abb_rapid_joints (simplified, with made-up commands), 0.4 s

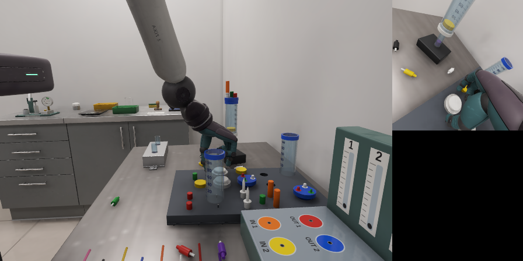R joints -13 67 12 96 -12 -18 -12, 537 254 51, 1 1 -100, 78 63 1, 35, tips 15 12 124, 15 81 125, 6 44 74, -10 40 66, -21 40 59. Torso joints 882. Base. Camera 594 -337 290, -19 95 -23, 98 19 -3
MoveAbsJ [-13.3,66.8,12.1,95.9,-11.8,-17.5,-12.1], v10, fine, tool0;
g_MoveTo 34.9;
Set_thumb [14.7,12.5,124.1];
Set_index [15.1,81.2,125.4];
Set_middle [6.1,43.6,74.0];
Set_ring [-9.8,40.5,66.0];
Set_little [-21.1,39.6,59.1];
Set_torso [882.2];
Set_base [0.0,0.0,0.0];

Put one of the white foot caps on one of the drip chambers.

MoveAbsJ [-11.6,70.1,12.9,93.2,-14.2,-17.3,-12.5], v50, fine, tool0;
g_MoveTo 34.7;
Set_thumb [14.8,12.6,124.1];
Set_index [15.2,80.9,125.3];
Set_middle [6.4,43.8,73.9];
Set_ring [-9.9,40.5,66.2];
Set_little [-21.5,39.6,58.5];
